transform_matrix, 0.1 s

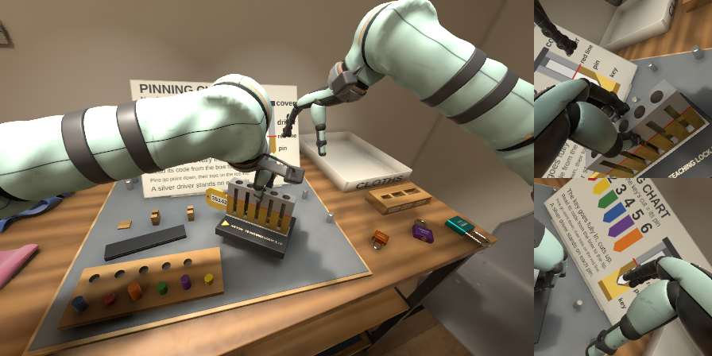R 609 -210 201, -4 3 -100, 92 38 -2, 81, tips 13 -10 103, 18 89 104, 3 90 105. L 560 -120 119, 3 -1 -100, -84 54 -3, 15, tips 12 -26 104, 20 -52 106, 4 -54 105. Base. Head -16 17. Camera 264 -28 371, 78 -26 -57, -26 -96 9
right matrix: -0.379 0.925 -0.041 0.609 0.924 0.380 0.033 -0.210 0.046 -0.025 -0.999 0.201; gripper: 0.081; thumb: 0.013 -0.010 0.103; index: 0.018 0.089 0.104; middle: 0.003 0.090 0.105
left matrix: -0.537 -0.843 0.025 0.560 -0.844 0.537 -0.011 -0.120 -0.004 -0.027 -1.000 0.119; gripper: 0.015; thumb: 0.012 -0.026 0.104; index: 0.020 -0.052 0.106; middle: 0.004 -0.054 0.105
base: 0.000 0.000 0.000
head: -0.275 0.290

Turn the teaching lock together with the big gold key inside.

right matrix: -0.379 0.925 -0.039 0.607 0.924 0.380 0.033 -0.209 0.045 -0.024 -0.999 0.202
left matrix: -0.642 -0.766 0.024 0.559 -0.766 0.642 -0.013 -0.119 -0.005 -0.026 -1.000 0.131; gripper: 0.000; thumb: 0.017 -0.059 0.086; index: 0.016 -0.028 0.094; middle: 0.003 -0.042 0.100
